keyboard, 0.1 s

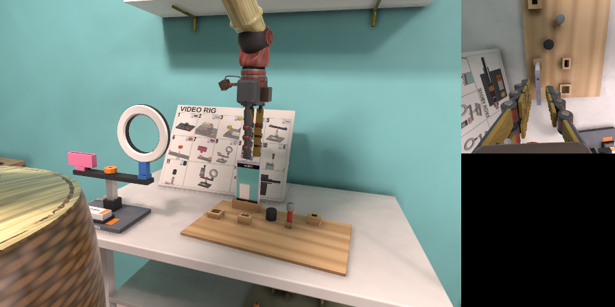R 55 165 795, 0 100 0, -41 0 -91, 25. Camera 1142, 1 22 98, 100 -3 0

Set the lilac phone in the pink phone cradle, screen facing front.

> f5
